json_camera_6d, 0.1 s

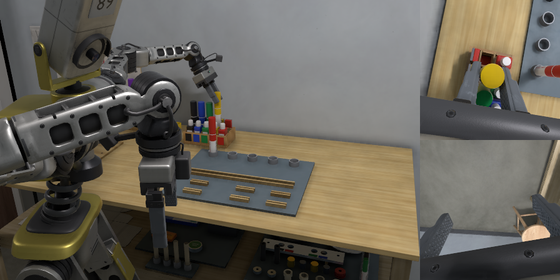R -72 127 734, 4 92 38, 6 -39 92, 110. L 29 -160 1745, 49 86 16, -37 37 -85, 26. Base. Camera 1524, -4 -92 -38
{"right": {"position": [-0.072, 0.127, 0.734], "rotation": [-0.998, 0.012, 0.065, 0.056, -0.386, 0.921], "gripper": 0.110}, "left": {"position": [0.029, -0.160, 1.745], "rotation": [0.788, -0.363, -0.497, -0.368, 0.370, -0.853], "gripper": 0.026}, "base": [0.000, 0.000, 0.000]}

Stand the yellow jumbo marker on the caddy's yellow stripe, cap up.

{"right": {"position": [-0.072, 0.127, 0.734], "rotation": [-0.998, 0.012, 0.065, 0.056, -0.386, 0.921], "gripper": 0.110}, "left": {"position": [0.029, -0.151, 1.749], "rotation": [0.788, -0.363, -0.497, -0.368, 0.370, -0.853], "gripper": 0.017}, "base": [0.000, 0.000, 0.000]}
